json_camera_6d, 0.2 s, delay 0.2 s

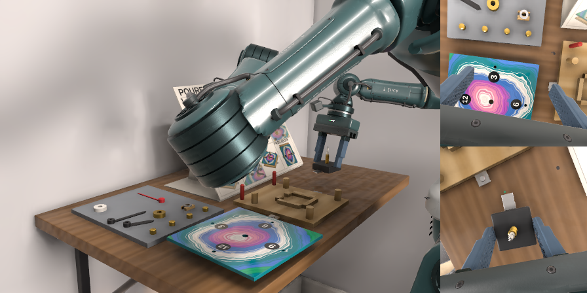R 291 39 1118, -24 97 2, -63 -17 75, 55. L 21 43 791, -22 87 44, 74 -15 65, 110. Base. Camera 354, 0 -97 -23
{"right": {"position": [0.291, 0.039, 1.118], "rotation": [-0.734, -0.172, -0.657, -0.634, -0.173, 0.754], "gripper": 0.055}, "left": {"position": [0.021, 0.043, 0.791], "rotation": [-0.633, -0.471, 0.614, 0.743, -0.147, 0.653], "gripper": 0.110}, "base": [0.000, 0.000, 0.000]}

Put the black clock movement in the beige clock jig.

{"right": {"position": [0.253, 0.044, 1.062], "rotation": [-0.921, -0.258, -0.292, -0.238, -0.221, 0.946], "gripper": 0.045}, "left": {"position": [0.021, 0.043, 0.791], "rotation": [-0.633, -0.471, 0.614, 0.743, -0.147, 0.653], "gripper": 0.110}, "base": [0.000, 0.000, 0.000]}
